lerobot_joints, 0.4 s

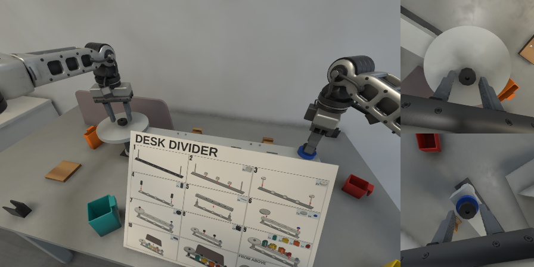R joints 76 26 -61 65 -112 105 144, 566 -200 919, 0 0 -100, -93 36 0, 47. L joints 98 47 -105 54 -81 86 -154, 552 420 919, 0 1 -100, -35 94 0, 47. Torso joints 364. Base. Head 14 38. Camera 124 21 1250, 76 19 -62, 25 -97 0
{"right_j1.pos": 76.1, "right_j2.pos": 25.7, "right_j3.pos": -60.7, "right_j4.pos": 64.5, "right_j5.pos": -111.9, "right_j6.pos": 104.7, "right_j7.pos": 143.7, "right_grip.pos": 42, "left_j1.pos": 98.3, "left_j2.pos": 47.5, "left_j3.pos": -105.1, "left_j4.pos": 54.4, "left_j5.pos": -80.5, "left_j6.pos": 86.0, "left_j7.pos": -154.0, "left_grip.pos": 43, "t1.pos": 364.4, "forward.pos": 0.0, "left.pos": 0.0, "turn_left.pos": 0.0, "pan.pos": 14.3, "tilt.pos": 38.0}

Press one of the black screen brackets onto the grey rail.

{"right_j1.pos": 81.4, "right_j2.pos": 25.7, "right_j3.pos": -62.6, "right_j4.pos": 63.6, "right_j5.pos": -108.1, "right_j6.pos": 107.1, "right_j7.pos": 144.3, "right_grip.pos": 42, "left_j1.pos": 103.5, "left_j2.pos": 46.6, "left_j3.pos": -107.4, "left_j4.pos": 53.2, "left_j5.pos": -78.5, "left_j6.pos": 89.5, "left_j7.pos": -154.6, "left_grip.pos": 43, "t1.pos": 365.0, "forward.pos": 0.0, "left.pos": 0.0, "turn_left.pos": 0.0, "pan.pos": 14.3, "tilt.pos": 38.0}
